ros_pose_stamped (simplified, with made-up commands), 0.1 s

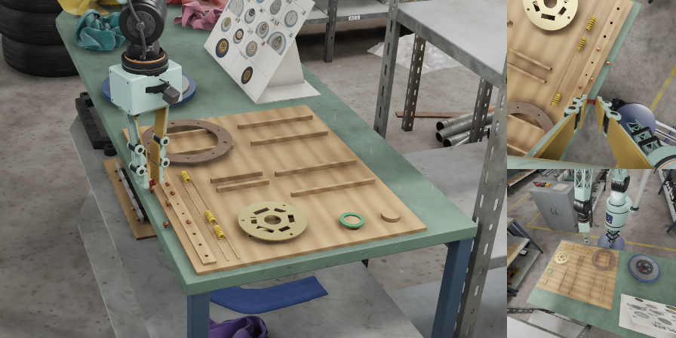R 602 205 65, 1 1 -100, -53 -85 -1, 22. Base. Camera 1235 -1117 919, -26 83 -50, 95 32 4
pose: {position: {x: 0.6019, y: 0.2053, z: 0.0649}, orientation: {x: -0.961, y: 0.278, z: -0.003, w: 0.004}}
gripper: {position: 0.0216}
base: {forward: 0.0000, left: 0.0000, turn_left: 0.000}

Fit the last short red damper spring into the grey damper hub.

pose: {position: {x: 0.5920, y: 0.2260, z: 0.0937}, orientation: {x: -0.972, y: 0.233, z: 0.000, w: 0.001}}
gripper: {position: 0.0000}
